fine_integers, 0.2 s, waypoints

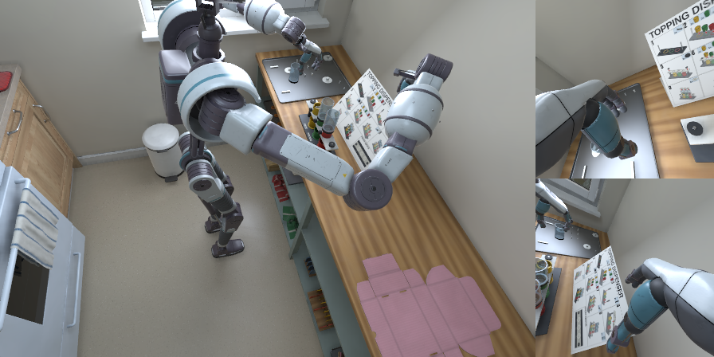R 723 -194 1230, 1 -1 -100, 64 77 0, 119, tips 21 -14 152, 30 130 154, 6 130 155. L 576 286 1058, 0 0 -100, -98 -21 0, 70, tips 21 -13 154, 30 -103 155, 6 -103 155. Base. Camera -134 -870 2012, 24 51 -83, 94 -34 7
72339,-19393,122977,10598,29479,-42,11900,2133,-1360,15191,2993,12959,15360,576,13027,15451,57559,28641,105778,24369,-19768,-4,6957,2119,-1308,15360,3021,-10290,15456,557,-10320,15464,0,0,0

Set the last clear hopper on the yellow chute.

72357,-19406,122977,10600,29481,-50,11900,2124,-1353,15192,2996,12954,15362,572,13022,15453,58347,33951,103978,25917,-17845,6,7003,2123,-1273,15361,3017,-10310,15457,559,-10340,15468,-11,-6,0
